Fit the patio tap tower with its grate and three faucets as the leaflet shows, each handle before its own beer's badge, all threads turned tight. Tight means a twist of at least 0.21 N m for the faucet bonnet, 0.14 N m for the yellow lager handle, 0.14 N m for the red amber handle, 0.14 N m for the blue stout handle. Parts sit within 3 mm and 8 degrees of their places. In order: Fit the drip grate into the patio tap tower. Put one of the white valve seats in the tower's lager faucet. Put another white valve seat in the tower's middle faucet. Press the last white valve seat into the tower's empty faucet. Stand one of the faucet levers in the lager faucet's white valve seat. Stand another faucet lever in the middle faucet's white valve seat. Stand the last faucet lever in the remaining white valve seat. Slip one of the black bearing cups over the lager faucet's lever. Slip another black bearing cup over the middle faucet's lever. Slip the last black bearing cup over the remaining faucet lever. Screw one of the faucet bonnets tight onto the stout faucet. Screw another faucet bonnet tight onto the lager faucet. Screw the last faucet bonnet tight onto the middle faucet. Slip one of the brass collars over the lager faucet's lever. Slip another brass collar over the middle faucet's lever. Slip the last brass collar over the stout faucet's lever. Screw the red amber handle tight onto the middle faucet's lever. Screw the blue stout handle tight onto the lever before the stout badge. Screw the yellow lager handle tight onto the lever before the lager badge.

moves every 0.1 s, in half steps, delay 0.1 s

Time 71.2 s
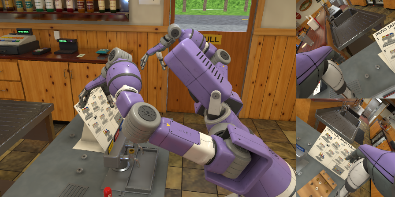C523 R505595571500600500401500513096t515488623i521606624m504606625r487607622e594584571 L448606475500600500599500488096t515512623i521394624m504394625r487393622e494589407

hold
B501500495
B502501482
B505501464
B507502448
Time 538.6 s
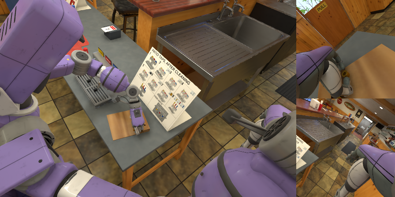C549 R572584302512597519568478570096t515488623i521606624m504606625r488607622e520606258 L504713378503600492465509593011t517471607i517434608m506457574r490460566e432638421

Li501505500
Li501505500
Lt500498500i500505500
Lt500501499i500501499
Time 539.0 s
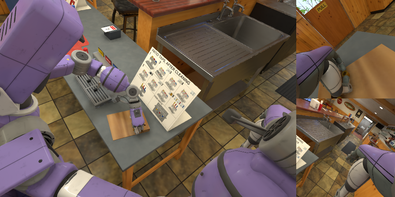C549 R572584302512597519568478570096t515488623i521606624m504606625r488607622e520606258 L504713378503600492465509593006t517469607i518440608m506457574r490460566e432638421

Lt500498498i500502498m500500499r500500499
Li501503498m500500497r500500497
Lt501496499
L500498500i501504499m500500497r500500497
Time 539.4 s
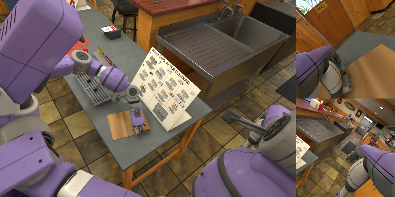C549 R572584302512597519568478570096t515488623i521606624m504606625r488607622e520606258 L504713378503600492465509593005t517468606i519440607m506457572r490460564e432638421

L500496500i500504499m500500497r500500497e502490501
L500492500t500496499m500500497
L500486500t500496498m500500497r500500497
L500480500
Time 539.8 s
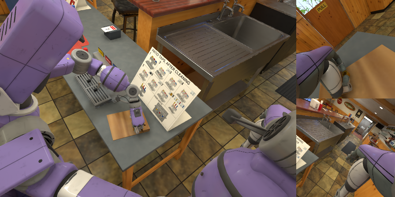C549 R572584302512597519568478570096t515488623i521606624m504606625r488607622e520606258 L504712378503600492465509593004t518468607i518441608m506456568r490460561e432637421

L500472500m500500497r500499498
L499474498
hold
L500496500t500497498i501504498m500499499r500499499
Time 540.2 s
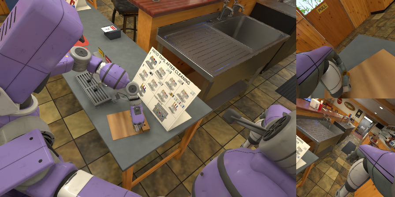C549 R572584302512597519568478570096t515488623i521606624m504606625r488607622e520606257 L504707378503600492465509593004t518467607i518441608m506456565r490459558e431634423

hold
hold
L494478510500492500500
L488454524500484500500
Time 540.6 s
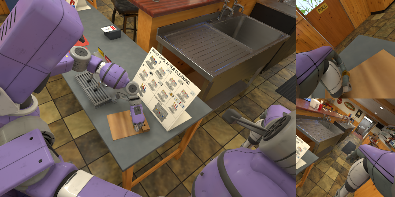C549 R572584302512597519568478570096t515488623i521606624m504606625r488607622e520606257 L504707378503600492465509593005t517467606i518441608m506456564r490458557e431634423

L479430550500470500500e446440546
L467424567500460500500e427428552
L458420580500450500500
L454422581500448500500
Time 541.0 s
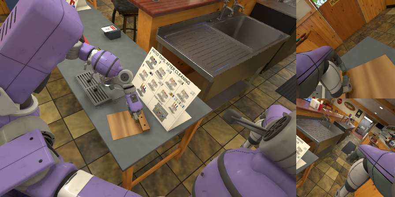C549 R572584302512597519568478570096t515488623i521606624m504606625r488607622e520606258 L499693389505600493444508582004t517467606i519441608m506456564r490458557e421623431

L450424582501446502500
L445426586501444502500e400420520
L443430585501442502500
L441432585501442502500e395442502
